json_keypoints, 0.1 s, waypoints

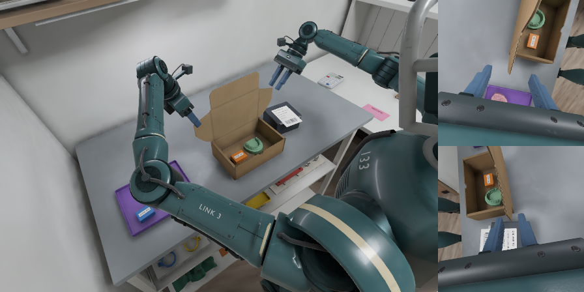R 590 -189 203, 0 65 -76, 100 0 0, 26. L 586 182 235, 0 -37 -93, -100 -2 1, 66. Base. Camera 43 389 717, 59 -32 -74, -55 -83 -7
{"right": {"points": [590.1, -266.6, 294.3, 566.9, -189.2, 202.7, 612.8, -189.2, 202.6]}, "left": {"points": [586.7, 226.5, 346.7, 543.5, 180.9, 235.8, 629.1, 182.5, 234.9]}, "base": [0.0, 0.0, 0.000]}

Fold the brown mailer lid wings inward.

{"right": {"points": [589.6, -266.5, 294.2, 566.6, -188.8, 202.7, 612.4, -189.0, 202.6]}, "left": {"points": [591.2, 225.2, 342.7, 548.2, 180.7, 231.3, 633.9, 180.5, 231.3]}, "base": [-0.2, 0.3, 0.001]}
